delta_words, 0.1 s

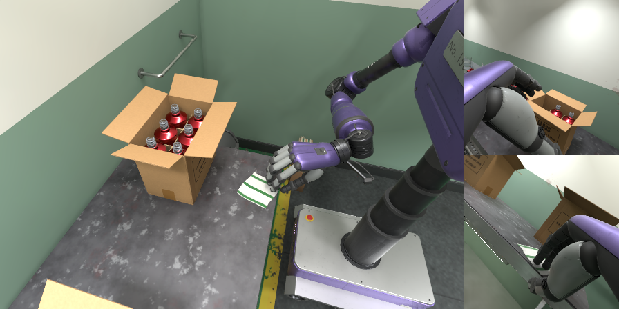R 201 804 576, -57 82 -11, -80 -58 -16, 36, tips 26 49 218, 37 110 220, 7 113 220, -22 110 213, -48 110 191. L 68 384 -68, -69 56 46, 69 32 65, 168, tips 26 19 216, 37 -182 218, 7 -183 219, -22 -184 213, -49 -181 180. Camera 1610, 1 73 68, 100 -2 0

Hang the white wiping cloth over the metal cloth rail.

R right 2 near 3 tipaway 0 close 11t500505500i500493499m500494499r500495500l500496500 L right 0 tipaway 0
